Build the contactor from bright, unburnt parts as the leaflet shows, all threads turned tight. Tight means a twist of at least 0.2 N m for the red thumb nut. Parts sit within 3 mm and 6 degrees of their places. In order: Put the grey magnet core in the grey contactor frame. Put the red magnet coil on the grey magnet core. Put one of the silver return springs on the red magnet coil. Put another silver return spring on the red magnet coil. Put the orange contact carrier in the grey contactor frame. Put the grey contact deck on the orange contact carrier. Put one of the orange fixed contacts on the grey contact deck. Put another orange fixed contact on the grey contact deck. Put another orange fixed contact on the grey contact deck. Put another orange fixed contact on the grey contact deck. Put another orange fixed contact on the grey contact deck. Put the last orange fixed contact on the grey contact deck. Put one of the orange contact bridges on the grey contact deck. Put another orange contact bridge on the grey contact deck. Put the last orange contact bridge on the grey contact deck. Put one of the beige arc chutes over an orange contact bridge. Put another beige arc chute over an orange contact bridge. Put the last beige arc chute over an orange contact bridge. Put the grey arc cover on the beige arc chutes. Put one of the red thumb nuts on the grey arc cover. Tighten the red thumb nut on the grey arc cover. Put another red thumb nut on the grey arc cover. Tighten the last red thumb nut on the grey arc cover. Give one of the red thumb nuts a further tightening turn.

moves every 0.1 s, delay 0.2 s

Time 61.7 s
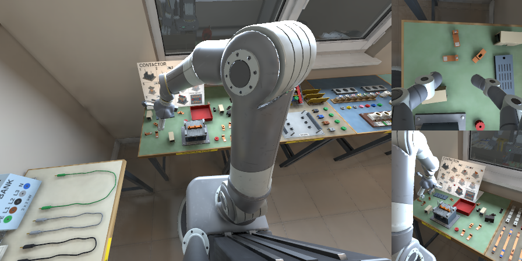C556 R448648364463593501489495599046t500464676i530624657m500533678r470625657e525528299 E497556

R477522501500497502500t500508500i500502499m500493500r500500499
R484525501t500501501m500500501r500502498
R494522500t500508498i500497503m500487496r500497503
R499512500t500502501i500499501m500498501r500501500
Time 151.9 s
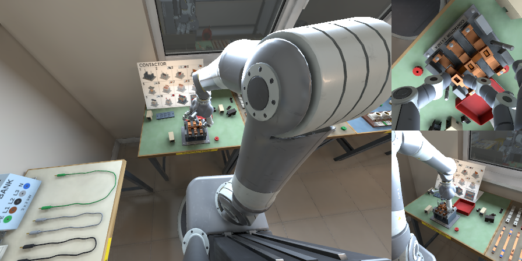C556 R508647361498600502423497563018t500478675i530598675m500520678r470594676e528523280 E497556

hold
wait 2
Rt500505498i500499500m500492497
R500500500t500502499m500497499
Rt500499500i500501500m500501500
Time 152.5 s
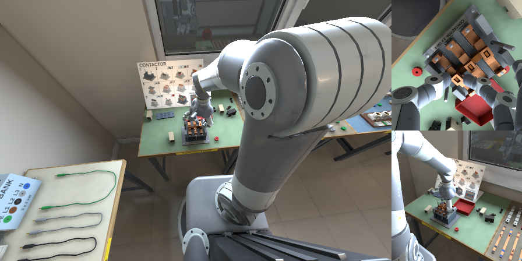C556 R508647361498600502423497563018t500479675i530597676m500520678r470594676e528523280 E497556

R500498500t500498500i500501500m500502500
R501490499t500497500m500502500
R499480500500498500500
R490471504500491500500t500498500i500509495r500510495
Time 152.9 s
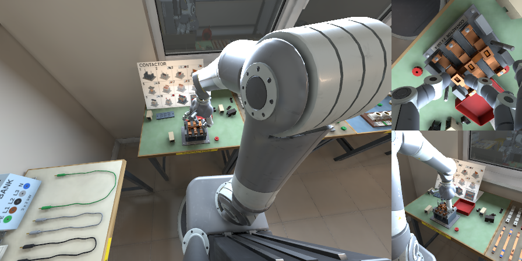C556 R508646361498600502423497563022t500477675i530598675m500523678r470594676e529523279 E497556

R479469509500482500500t500498500i500515491r500516491
R466478514500473499500i500515491r500522488
R457491518499467499500i500513491r500516490
R453501520499465500500i500510492r500512492
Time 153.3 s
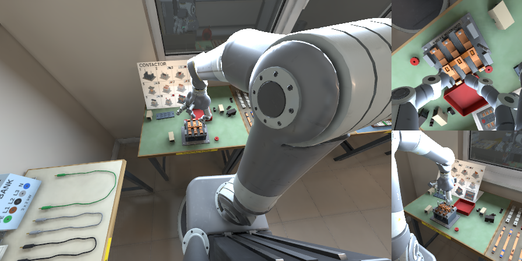C556 R499634364497600502409497541025t500475675i530611668m500523678r470609668e528523278 E497556

R452506520500465500500i500509492r500508493e468511525
R453507520501465500500i500509492r500507494e468513524
R452507520501465501500i500509492
R453507520500465501500i500505496
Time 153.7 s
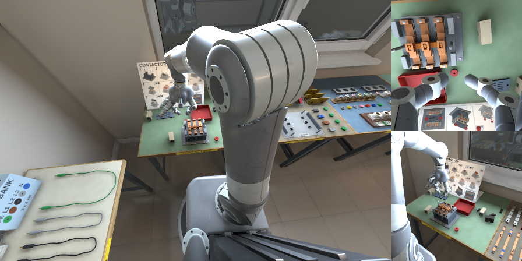C556 R478635373498600500401498487026t500474675i530619662m500523678r470622659e515527290 E497556

R454507519500465501500t500495500i500505496m500505500
R453507519501465501500t500492500i500503497m500508500
R453507519501465501500t500495500i500501499m500505500
R453507520501465500500t500490500i500501499m500510500
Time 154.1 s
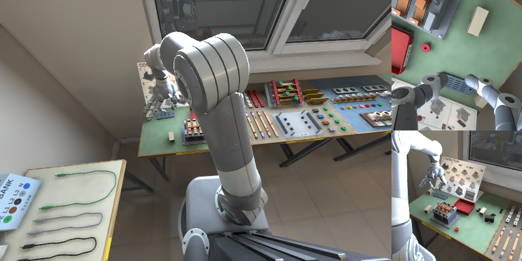C556 R457638382499600498422498438033t500471675i530624658m500527678r470624657e504536302 E497556

R453508520501465500500t500495500i500502498m500504500
R453510519501466501500t500488500m500511500
R455513519501466501500t500486500m500513500e475535525
R461521517501467501500i500503497e476536522
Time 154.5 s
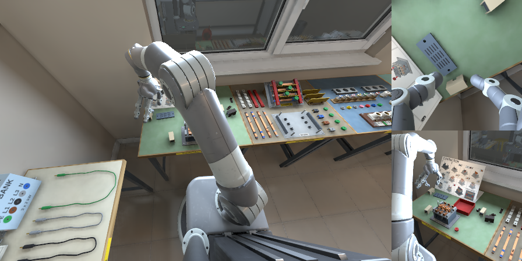C556 R435642391500600498466498406049t500463675i530623659m500535678r470624657e493549315 E497556

R469528512500471501500
R483527507500482501500
R494522504501493501500
R499511501
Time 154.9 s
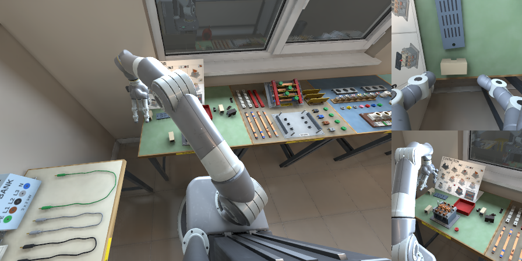C556 R422653396501600497507497400071t500452675i530622659m500546678r470624657e484564324 E497556

hold
R501500500
hold
hold
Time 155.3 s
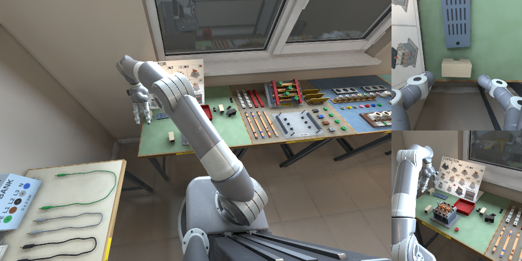C556 R422656397500600498508498400072t500451675i530622659m500546678r470624657e484565325 E497556

R500504500
R500509499500499500500
R500514499
R501515499t500504500i500502498m500496500
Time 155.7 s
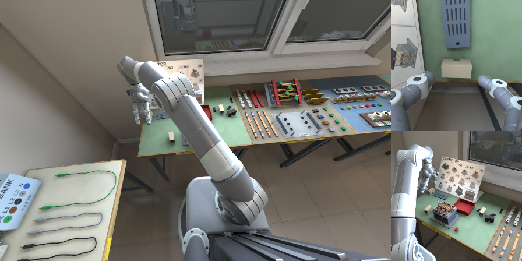C556 R422658396500600498508498400072t500451675i530622659m500546678r470624657e484565325 E497556

R501514500t500512500m500488500
R500511500m500488500
R500507499t500502500m500497500
Rt500506499i500501499m500490498r500497503
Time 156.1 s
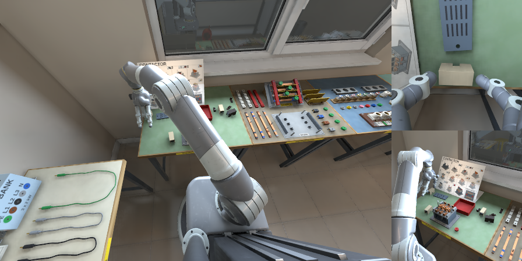C556 R422664396500600498509498400057t500458676i530621660m500538678r470624657e484567326 E497556

Rt500512498i500497502m500480495r500493506
Rt500517496i500494505m500474492
Ri500493506m500476493r500492506
Rt500519496i500495504m500473493r500492506
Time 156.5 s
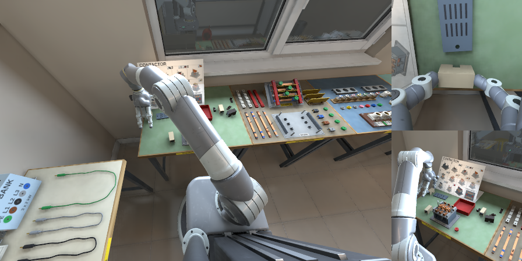C556 R422665396500600498509498400054t500459675i530616665m500537677r470619662e484567326 E497556

Ri500495503r500492506
Ri500496503r500492505
R500499500i500496502r500492505
R500493500i500495503r500492505
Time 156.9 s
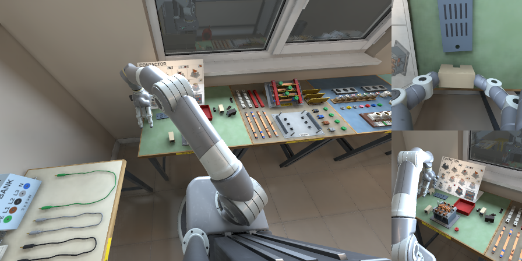C556 R422665396500600498509498400054t500460675i530609669m500537678r470610668e484567326 E497556

R500485500500502500500i500497502r500492505
R502472499500512500500i500495503m500472492r500493504
R506462497500524500500
R513456493500536500500i500499501
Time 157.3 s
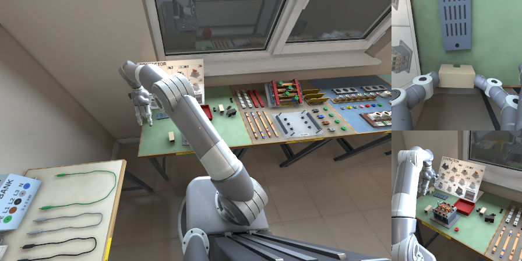C556 R422658396500600498500498400054t500460675i530605672m500537678r470601674e484564324 E497556

R522457489500544500500i500499500e510468475
R531464484500547500500
R537472480500548500500i500502499r500499500
R541479478499547499500i500498501
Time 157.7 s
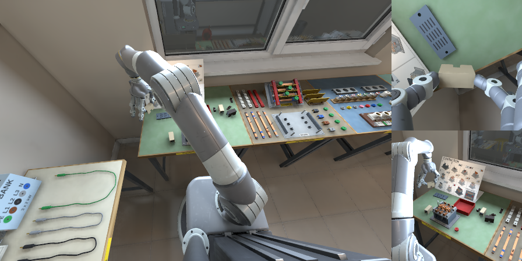C556 R431640391498600499441499419054t500460675i530602674m500537678r470599675e490550314 E497556

R544484477499547499500
R544487477499548499500i500501499r500497501
R544487477499548500500i500500499
R545487477499547499500i500499500e523479468
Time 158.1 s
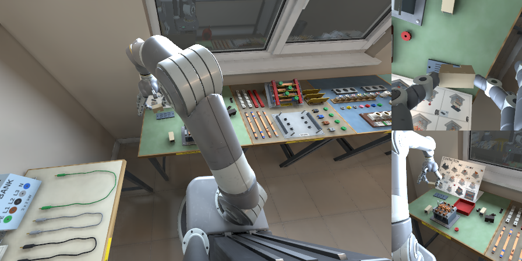C556 R450632381498600500402498481054t500460675i530601674m500537678r470597675e500536299 E497556

R545487476499547499500e524482469
R543487477499547499500i500495502
R544487477499547499500
R544492477499546499500i500495502
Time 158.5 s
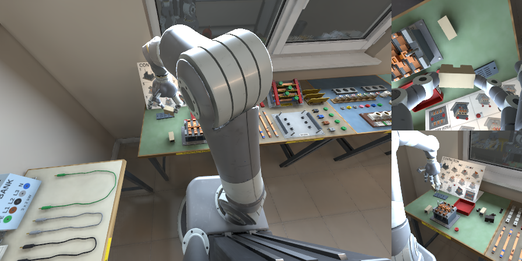C556 R470627371498600501414497552054t500460675i530600674m500537678r470595676e512527285 E497556

R542499478499545499500
R535514482499543499500
R526528487500538499500
R514531493500525499500
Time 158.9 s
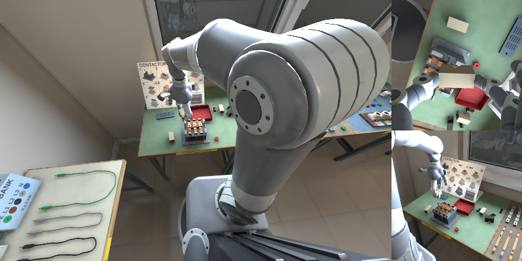C556 R488627361499600502468498595054t500460675i530595676m500537678r470595676e526522276 E497556

R505525497499510499500
R501514500
hold
hold
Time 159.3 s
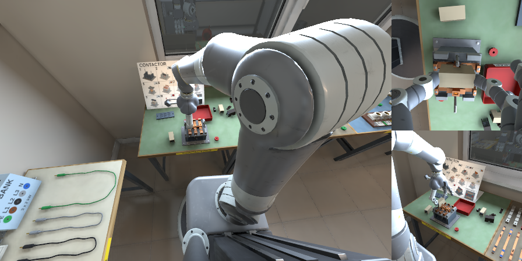C556 R492638359500600501490499600054t500460675i530595676m500537678r470595676e525523277 E497556

hold
R500500500
R500500500501500500500
R500501500
R500502500
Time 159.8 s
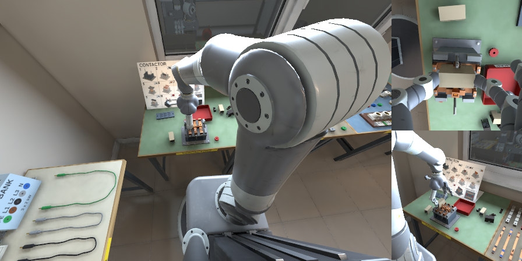C556 R492638359500600502490498599054t500460675i530595676m500537678r470595676e525523277 E497556

R500503500
R500504500
R500505500
R500505500
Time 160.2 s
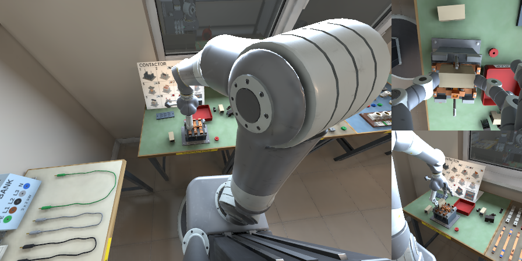C556 R492640359500600502490498599054t500460675i530595676m500537678r470595676e524523277 E497556

R501504500
R501504500
R500504500
R499504500
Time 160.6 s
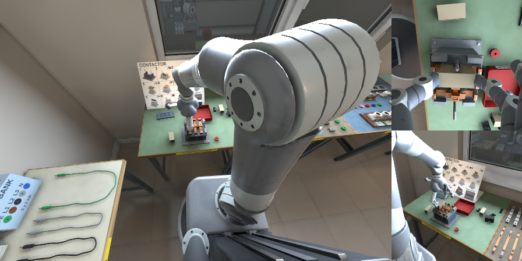C556 R492642359500600502490498599054t500460675i530595676m500537678r470595676e523523278 E497556

R500504500
R501505500
R500505500
R500504500
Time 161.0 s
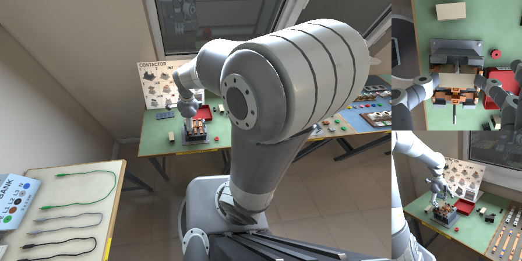C556 R492644359500600502490498599054t500460675i530595676m500537678r470595676e522523279 E497556

hold
hold
hold
Rt500514497m500478494
R500499500t500505499m500491498
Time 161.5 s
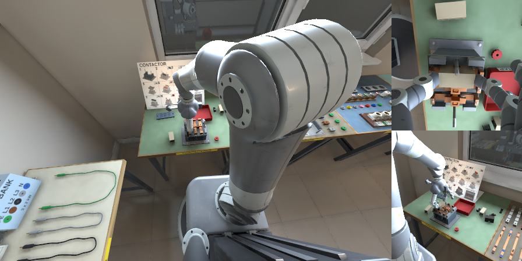C556 R492645359500600502490498599054t500460675i530595676m500538678r470595676e522524279 E497556

Rt500499500m500501500
R500498500t500498500m500502500
R500490499t500497500m500503500
R497484499t500496500m500503500
R483491496500499500500i500502499m500503500r500502499
R468502493500497500500t500496500i500515492m500504500r500515492
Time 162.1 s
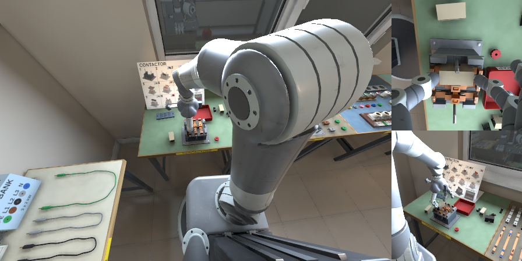C556 R491641359500600502490498599061t500457675i530595676m500541678r470595676e524523278 E497556

R459512491500495500500t500495500i500517491m500505500r500520489
R457518490500494500500i500516490r500520488e472506505
R460522490500494500500i500515489r500516489e470508505
R465524491500494501500i500513490r500510491e473509506
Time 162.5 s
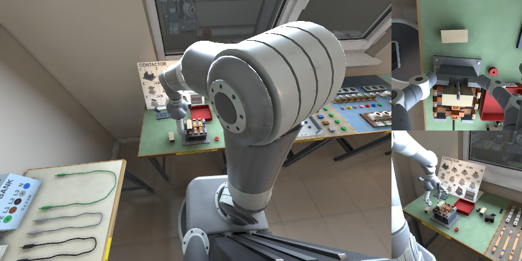C556 R475645355500600502483498599070t500453675i530610668m500546678r470613666e515525280 E497556

R478522495i500509493r500506494
R491518498500499501500i500506496r500505496
R498510499r500505496
R500503500
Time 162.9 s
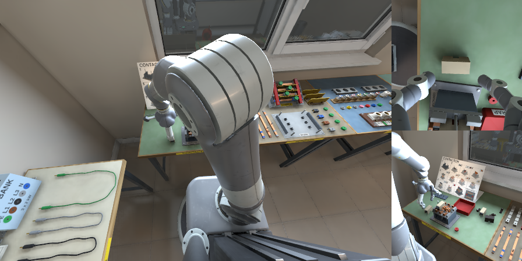C556 R464655353500600502478498598072t500451675i530623658m500546678r470619662e505528282 E497556

Rr500503497
hold
R501501500
R501504500
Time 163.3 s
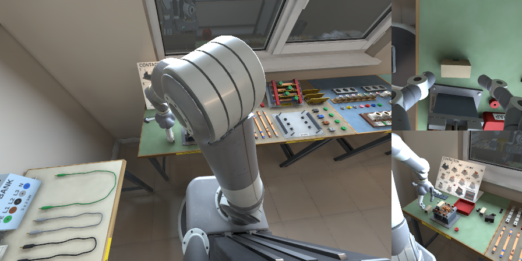C556 R464656353500600502478498598072t500451675i530625657m500546678r470624658e505529283 E497556

R500509500
R500513501500499500500
R500515500t500504500m500496500
R500515500t500512500m500488500
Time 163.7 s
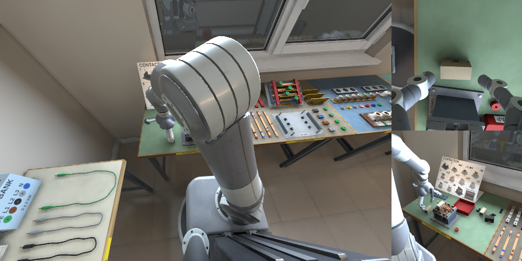C556 R464659353500600502477498597072t500451675i530625657m500546678r470624657e503530284 E497556

R500512500
R501506500t500502500m500497500
Rt500506499i500496503m500491498r500496504
Rt500512498i500493506m500480495r500493506
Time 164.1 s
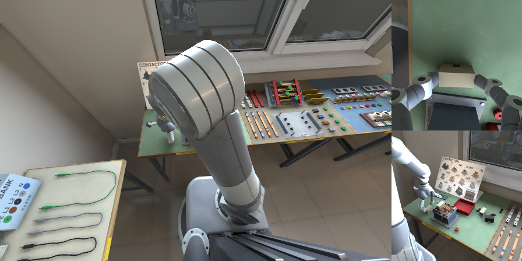C556 R464664353500600502477498597057t500459676i530625657m500539678r470624657e501531286 E497556

Rt500516496i500493506m500474493r500493506
Ri500492506r500492506
Rt500519496i500492506m500473493r500492506
Ri500492506r500492506
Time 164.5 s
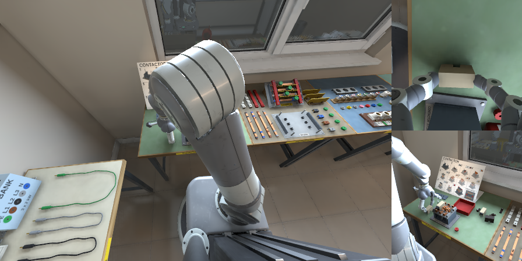C556 R464664353499600502477498597054t500460675i530617663m500537677r470617663e501531286 E497556

R500500500t500518496i500492505r500492505
R500499500i500492505r500492505
R500494500i500492505r500493504
R500487500i500492505r500492504
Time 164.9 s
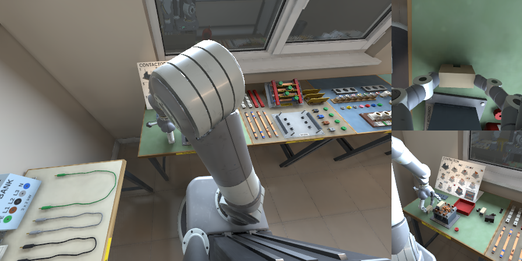C556 R464664353499600502477498597054t500460675i530607670m500537678r470607670e501531286 E497556

R500474500500501500500
R501463501500502500500i500497501r500494503
R505455501500502500500i500499500r500494503
R510452502500502500500
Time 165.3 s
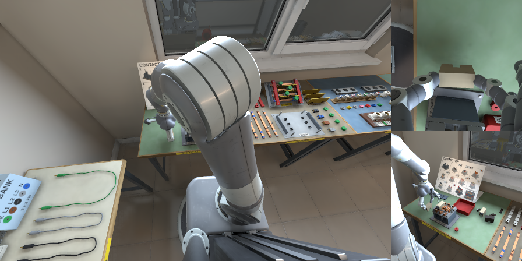C556 R464654353499600502479498598054t500460675i530599675m500537678r470599674e507528282 E497556

R519454504500503499500i500497501
R528459506499503499500
R536467508499503500500
R543474509500503500500i500498501
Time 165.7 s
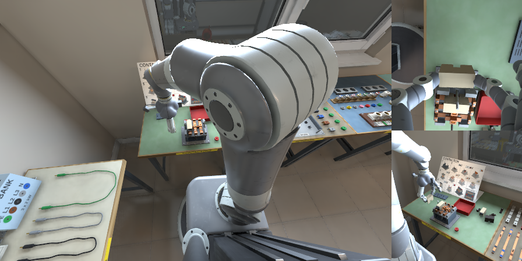C556 R472633355499600502482498598054t500460675i530597675m500537678r470595676e520523277 E497556

R547483509500503499500
R547493510499503499500
R538512509499503499500
R527528506500503499500
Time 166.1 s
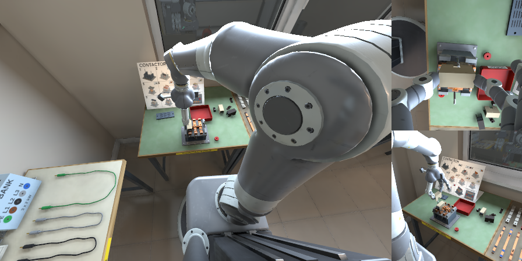C556 R492626359499600502487498599054t500460675i530595676m500537678r470595676e531522273 E497556

R514530503
R504523500
R501512499
hold
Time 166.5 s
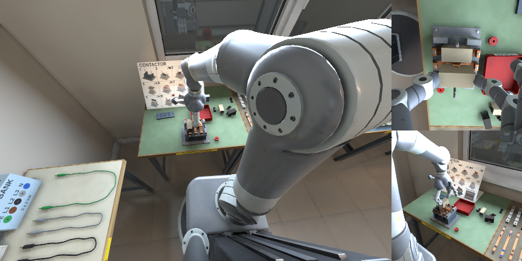C556 R500637360500600502490498599054t500460675i530595676m500537678r470595676e528522276 E497556

hold
hold
hold
R500501500
R500502500
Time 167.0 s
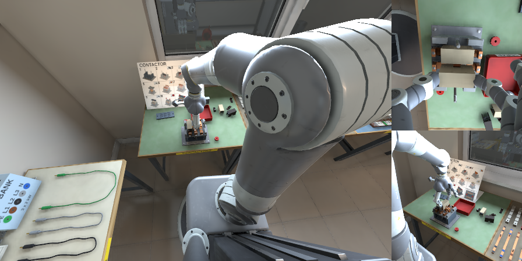C556 R500638360500600502490498599054t500460675i530595676m500537678r470595676e528522276 E497556

R499503500
R500504500
R500504500
R500504500
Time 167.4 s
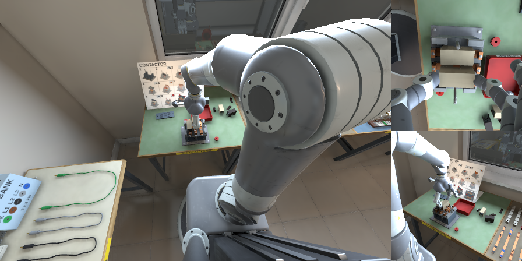C556 R500639360500600502490498599054t500460675i530595676m500537678r470595676e528522277 E497556

R500505500
R500505500
R500504500
R500504500
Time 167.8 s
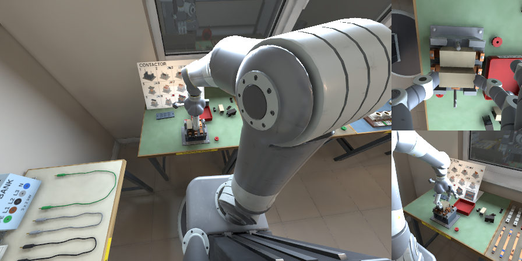C556 R500642360500600502490498599054t500460675i530595676m500537678r470595676e526523277 E497556

R500504500
R500504500
R500505500
R500505500
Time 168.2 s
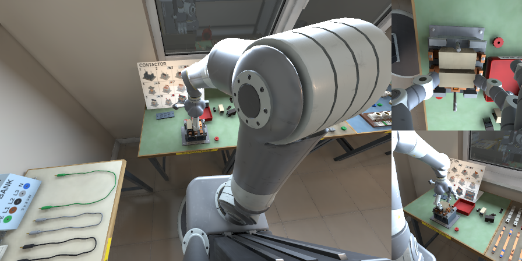C556 R500644360500600502490498599054t500460675i530595676m500537678r470595676e525523278 E497556

hold
hold
Rt500513497m500479495
Rt500505499m500493499
R500499500t500499500m500501500
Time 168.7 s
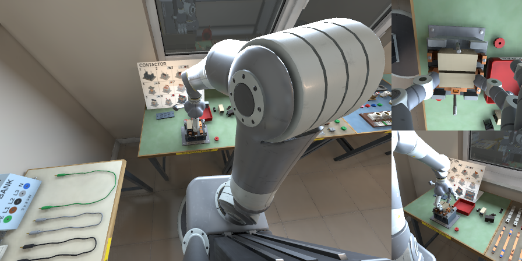C556 R500645360500600502490498599054t500460675i530595676m500538678r470595676e525523279 E497556

R501497500t500498500m500502500
R501490500t500497500m500503500
R501481501t500496500m500503500
R507472508i500505497r500505497
R515470517499500500500t500496500i500517491m500504500r500517491
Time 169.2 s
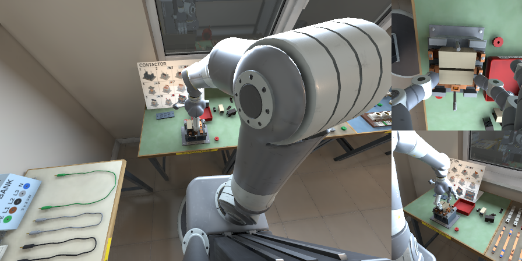C556 R500640360500600502490498599061t500457675i530595676m500541678r470595676e527522277 E497556

R524481527t500495500i500520489m500505500r500520488
R530495535i500519488r500516490e480505519
R534505538500500500500i500512491r500514490e475508526
R533510537r500511492
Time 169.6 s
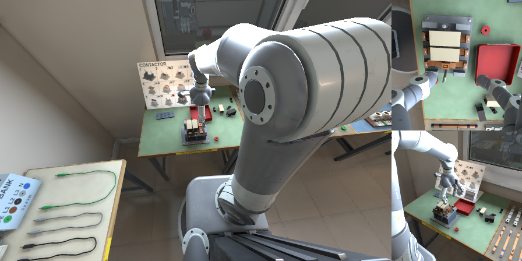C556 R510632371500600501490499599070t500453675i530615665m500546678r470613666e525523281 E497556

R534511537i500508493
R534511537i500505496r500503497
R534512537i500505496r500502498
R534512537i500503497r500503497
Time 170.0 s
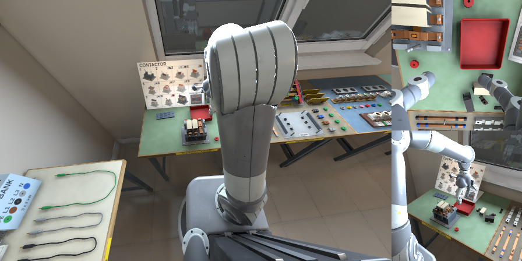C556 R525636388500600501489499599072t500452675i530622660m500547678r470622659e516529296 E497556

R533514537r500505496
R531518535i500502498
R527525530i500504496r500503497
R521530523i500504496
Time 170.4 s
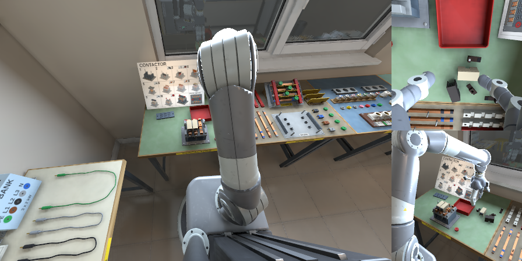C556 R540643404500600501489499599072t500452675i530622660m500547678r470624657e516538314 E497556

R512528513
R504522505i500504496
R500512501
hold
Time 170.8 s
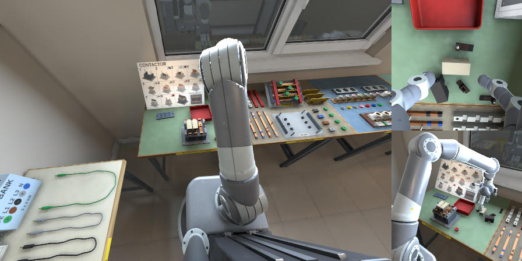C556 R546655411500600501489499599072t500452675i530622660m500547678r470625656e517545324 E497556

R500500499
hold
hold
hold
